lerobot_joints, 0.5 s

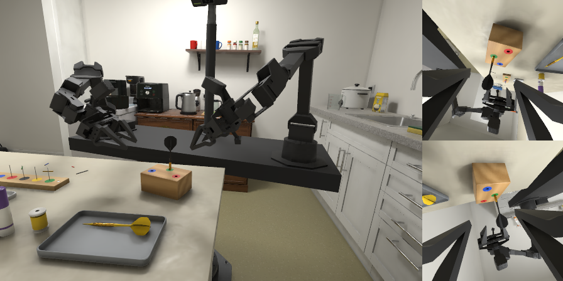R joints 33 47 55 62 70 -92, 477 -2 137, -24 83 -50, -96 -27 1, 66. L joints 17 17 98 55 66 -103, 445 193 151, -7 -76 -64, 100 -9 0, 66. Camera 962 388 303, -92 -29 -26, -31 95 3
{"right_j1.pos": 32.7, "right_j2.pos": 46.7, "right_j3.pos": 55.4, "right_j4.pos": 61.9, "right_j5.pos": 69.5, "right_j6.pos": -91.9, "right_grip.pos": 100, "left_j1.pos": 16.9, "left_j2.pos": 17.2, "left_j3.pos": 97.9, "left_j4.pos": 55.4, "left_j5.pos": 65.7, "left_j6.pos": -103.3, "left_grip.pos": 100}

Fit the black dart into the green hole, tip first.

{"done": true}
